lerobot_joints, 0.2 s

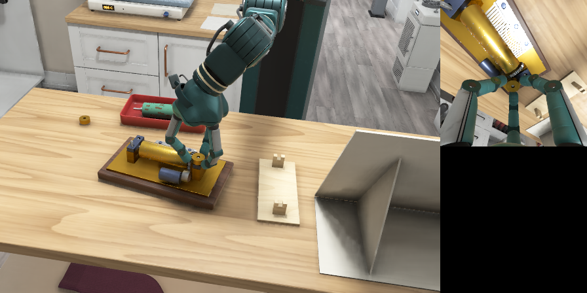R joints -11 38 65 -38 -90 -113, 606 36 82, 0 0 -100, -49 87 0, 28, tips 0 -23 152, 19 11 152, -19 11 152. Torso joints 732. Base. Camera 1190 301 576, -75 -29 -59, -40 92 6
{"j1.pos": -11.2, "j2.pos": 38.4, "j3.pos": 65.4, "j4.pos": -37.6, "j5.pos": -89.6, "j6.pos": -112.8, "grip.pos": 19, "thumb_x.pos": 0.0, "thumb_y.pos": -22.8, "thumb_z.pos": 151.8, "index_x.pos": 18.7, "index_y.pos": 10.8, "index_z.pos": 151.9, "middle_x.pos": -19.1, "middle_y.pos": 11.1, "middle_z.pos": 151.8, "t1.pos": 731.9, "forward.pos": 0.0, "left.pos": 0.0, "turn_left.pos": 0.0}

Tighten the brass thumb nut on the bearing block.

{"j1.pos": -10.0, "j2.pos": 34.6, "j3.pos": 72.6, "j4.pos": -31.1, "j5.pos": -81.8, "j6.pos": -130.0, "grip.pos": 20, "thumb_x.pos": 0.0, "thumb_y.pos": -23.1, "thumb_z.pos": 151.9, "index_x.pos": 19.7, "index_y.pos": 11.8, "index_z.pos": 152.8, "middle_x.pos": -20.1, "middle_y.pos": 11.0, "middle_z.pos": 152.8, "t1.pos": 732.0, "forward.pos": 0.1, "left.pos": 0.0, "turn_left.pos": 0.0}
